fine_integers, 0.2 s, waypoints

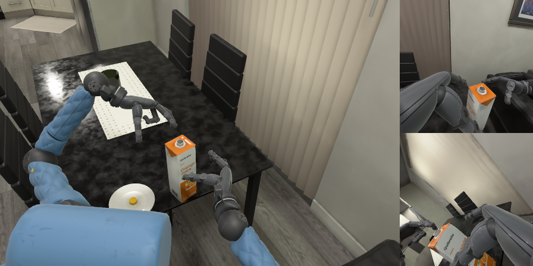R 499 313 934, -36 92 -14, 93 36 -3, 96, tips 17 -12 122, 29 104 124, 6 106 124, -18 106 121. L 422 457 995, 9 -65 -75, -100 -7 -5, 96, tips 17 11 122, 29 -105 124, 6 -105 125, -13 -41 66. Camera 213 -240 1578, 35 68 -64, 89 -46 -1
49888,31332,93387,-10268,-14618,-8615,9600,1686,-1163,12197,2881,10364,12431,560,10615,12423,-1792,10621,12078,42191,45700,99514,18811,-17786,7540,9600,1673,1097,12250,2892,-10464,12378,560,-10508,12485,-1314,-4057,6621

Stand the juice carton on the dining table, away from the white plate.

49891,31322,93384,-10249,-14622,-8637,9550,1670,-1188,12208,2914,10572,12313,560,10679,12391,-1819,10558,12090,44894,45522,98885,19503,-16337,7996,9600,1681,1102,12267,2855,-10487,12448,560,-10539,12403,-1338,-4090,6598
